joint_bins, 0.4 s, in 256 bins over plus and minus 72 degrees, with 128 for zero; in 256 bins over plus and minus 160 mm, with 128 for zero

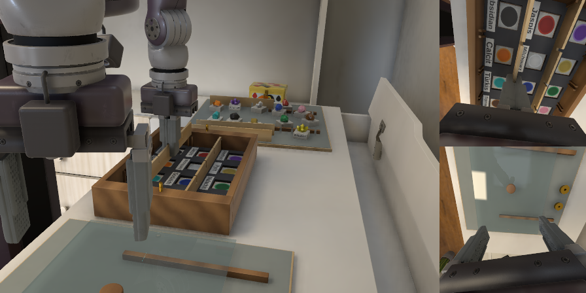R joints 46 41 28 88 0 22 28, 341 -480 172, 0 0 -100, 96 27 0, 94. L joints -49 54 30 96 19 0 -60, 277 -60 70, 0 0 -100, 100 0 0, 3. Torso joints 825. Base. Camera 519 -747 361, -19 91 -37, 98 22 2

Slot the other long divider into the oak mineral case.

128 128 128 128 128 128 128 255 128 128 130 126 128 128 128 1 128 128 128 128
